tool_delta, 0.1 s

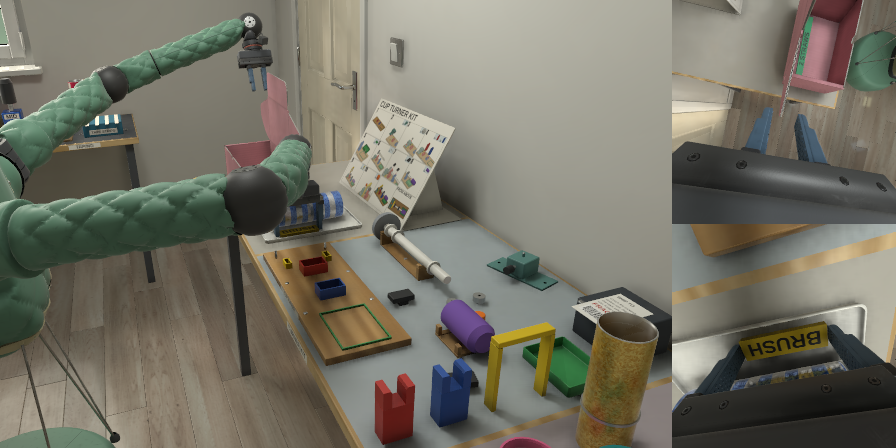R -110 624 1396, 0 100 1, -94 0 -35, 107. L -266 362 1989, 15 91 -38, -94 0 -35, 30. Base. Camera 643, -1 40 92, 100 2 0

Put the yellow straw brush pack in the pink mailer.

R500500501500500500496 L500500500500500500500 B500500500
